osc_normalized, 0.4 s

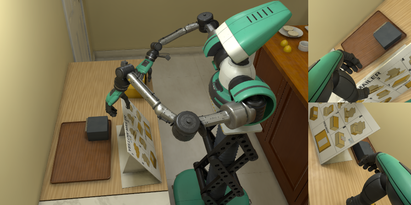R 409 -310 1069, 11 10 -99, 69 71 15, 83, tips 15 -2 124, 21 96 126, 4 96 126, -13 96 122, -27 93 108. L 540 49 1208, -34 2 -94, -94 6 34, 48, tips 15 -15 124, 21 -79 125, 4 -79 125, -13 -79 122, -28 -81 109. Base. Camera 504 1053 2126, -8 -74 -66, -99 11 0

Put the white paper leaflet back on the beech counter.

[0.000, 0.000, 0.000, 0.000, 0.000, 0.000, -0.72, 0.000, 0.000, 0.000, 0.000, 0.000, 0.000, 0.000, 0.000, 0.000, 0.000, 0.000, 0.000, 0.000, 0.000, 0.000, -0.018, 0.057, 0.243, -0.001, -0.200, 0.032, -0.65, 0.005, 0.080, 0.000, 0.001, -0.086, 0.000, 0.000, -0.086, 0.000, 0.000, -0.080, 0.000, 0.001, -0.069, -0.012, 0.000, 0.000, 0.000]
